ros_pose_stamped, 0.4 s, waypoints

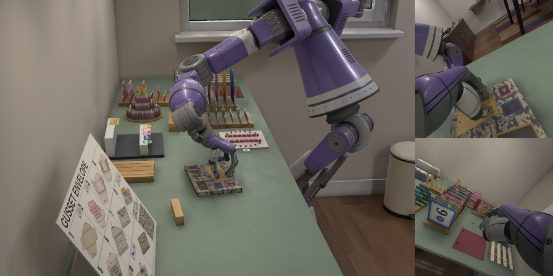R 394 -279 282, 2 14 -99, 81 58 10, 0, tips 33 78 94, 29 110 121, 5 40 64, -10 38 59. L 10 586 33, 0 -1 -100, 54 84 -1, 21, tips 15 -29 124, 24 -64 126, 6 -64 125, -10 -40 66. Base. Camera -805 1774 730, 55 -75 -37, -81 -59 -1
right_pose: {position: {x: 0.3943, y: -0.2793, z: 0.2823}, orientation: {x: -0.453, y: -0.889, z: -0.069, w: 0.022}}
right_gripper: {position: 0.0000}
right_thumb: {thumb_x: 0.0330, thumb_y: 0.0784, thumb_z: 0.0942}
right_index: {index_x: 0.0286, index_y: 0.1099, index_z: 0.1212}
right_middle: {middle_x: 0.0052, middle_y: 0.0397, middle_z: 0.0643}
right_ring: {ring_x: -0.0097, ring_y: 0.0380, ring_z: 0.0590}
left_pose: {position: {x: 0.0099, y: 0.5864, z: 0.0327}, orientation: {x: 0.281, y: 0.960, z: -0.006, w: 0.001}}
left_gripper: {position: 0.0206}
left_thumb: {thumb_x: 0.0149, thumb_y: -0.0287, thumb_z: 0.1243}
left_index: {index_x: 0.0235, index_y: -0.0643, index_z: 0.1255}
left_middle: {middle_x: 0.0064, middle_y: -0.0645, middle_z: 0.1253}
left_ring: {ring_x: -0.0098, ring_y: -0.0402, ring_z: 0.0661}
base: {forward: 0.0000, left: 0.0000, turn_left: 0.000}

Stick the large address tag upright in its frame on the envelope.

right_pose: {position: {x: 0.3944, y: -0.2789, z: 0.2824}, orientation: {x: -0.453, y: -0.889, z: -0.069, w: 0.022}}
right_thumb: {thumb_x: 0.0330, thumb_y: 0.0784, thumb_z: 0.0950}
right_index: {index_x: 0.0286, index_y: 0.1106, index_z: 0.1210}
right_middle: {middle_x: 0.0052, middle_y: 0.0397, middle_z: 0.0642}
right_ring: {ring_x: -0.0097, ring_y: 0.0380, ring_z: 0.0591}
left_pose: {position: {x: 0.0102, y: 0.5863, z: 0.0405}, orientation: {x: 0.289, y: 0.957, z: 0.008, w: 0.024}}
left_gripper: {position: 0.0398}
left_thumb: {thumb_x: 0.0150, thumb_y: -0.0134, thumb_z: 0.1248}
left_index: {index_x: 0.0235, index_y: -0.0733, index_z: 0.1255}
left_middle: {middle_x: 0.0064, middle_y: -0.0735, middle_z: 0.1253}
left_ring: {ring_x: -0.0098, ring_y: -0.0404, ring_z: 0.0664}
base: {forward: 0.0001, left: 0.0001, turn_left: 0.000}
